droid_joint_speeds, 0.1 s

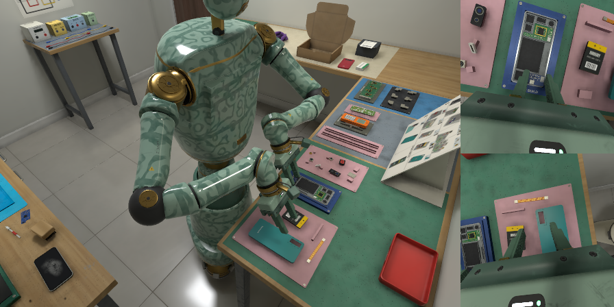R joints 64 54 -77 126 67 -95 -81, 472 -212 79, 49 2 -87, 4 -100 0, 50. L joints 62 11 -88 114 75 -128 -39, 390 -16 42, 45 0 -89, 0 -100 0, 32. Torso joints 324. Base. Camera 629 -642 752, -48 57 -67, 79 61 -4

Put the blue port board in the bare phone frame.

[0.00, 0.00, 0.00, 0.00, 0.00, -0.01, 0.00, 0.54, -0.04, 0.01, -0.02, -0.04, -0.10, 0.08, -0.07, 0.74, 0.000, 0.000, 0.000, 0.00]
